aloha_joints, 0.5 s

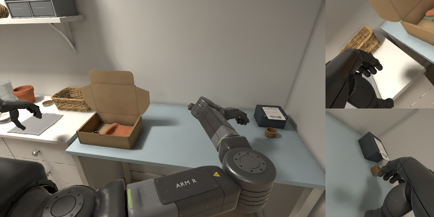R joints 96 67 -89 86 30 -75 67, 594 -574 98, 8 -43 -90, 71 -61 35, 72, tips 15 3 125, 21 90 126, 4 90 125, -13 90 122, -28 92 108. L joints 83 82 -61 128 71 -62 35, 466 299 142, 17 -3 -99, -95 26 -17, 60, tips 15 -9 124, 21 -84 125, 4 -84 125, -12 -84 122, -27 -87 109. Torso joints 189. Base. Camera -69 -407 567, 85 18 -50, 18 -98 -4
[1.456, 1.433, -1.071, 2.235, 1.231, -1.086, 0.606, 0.62, 0.015, -0.009, 0.124, 0.021, -0.084, 0.125, 0.004, -0.084, 0.125, -0.012, -0.084, 0.122, -0.027, -0.087, 0.109, 1.675, 1.169, -1.562, 1.501, 0.524, -1.315, 1.164, 0.75, 0.015, 0.003, 0.125, 0.021, 0.090, 0.126, 0.004, 0.090, 0.125, -0.013, 0.090, 0.122, -0.028, 0.092, 0.108, 0.189, 0.000, 0.000, 0.000]

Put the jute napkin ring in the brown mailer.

[1.455, 1.430, -1.067, 2.269, 1.173, -1.133, 0.730, 0.62, 0.015, -0.009, 0.124, 0.021, -0.084, 0.125, 0.004, -0.084, 0.125, -0.013, -0.084, 0.122, -0.027, -0.087, 0.109, 1.649, 1.130, -1.545, 1.335, 0.475, -1.306, 1.199, 0.76, 0.015, 0.003, 0.125, 0.021, 0.091, 0.126, 0.004, 0.090, 0.125, -0.013, 0.091, 0.122, -0.027, 0.093, 0.108, 0.189, 0.000, 0.000, 0.000]
